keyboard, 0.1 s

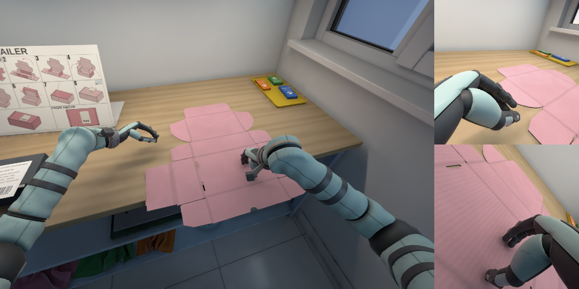R 116 470 346, 0 100 0, -30 0 95, 48, tips 12 10 104, 18 71 105, 4 70 105. L -203 425 438, 83 56 3, 0 6 -100, 5, tips 12 -31 104, 18 -48 106, 3 -48 105. Base. Head -7 33. Camera 1284, 2 72 70, 100 -3 0

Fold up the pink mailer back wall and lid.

R> d1 r1 i3 j1 z2
